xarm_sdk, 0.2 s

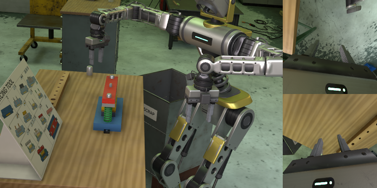R 346 -444 133, 1 0 -100, 98 21 1, 48. L 380 281 141, 0 0 -100, -90 44 0, 68. Base. Camera 1493 1271 833, -60 -71 -38, -78 62 7
right.set_servo_cartesian([346.4, -444.5, 133.4, 179.5, 0.0, 102.1])
right.set_gripper_position(369)
left.set_servo_cartesian([379.6, 280.6, 141.5, -179.8, 0.0, -115.9])
left.set_gripper_position(528)
base.move(0.0, 0.0, 0.0)

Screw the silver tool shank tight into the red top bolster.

right.set_servo_cartesian([325.4, -493.2, 122.4, 180.2, 0.3, 110.1])
left.set_servo_cartesian([379.6, 280.5, 141.6, -179.7, 0.1, -115.9])
base.move(0.1, 0.0, 0.0)
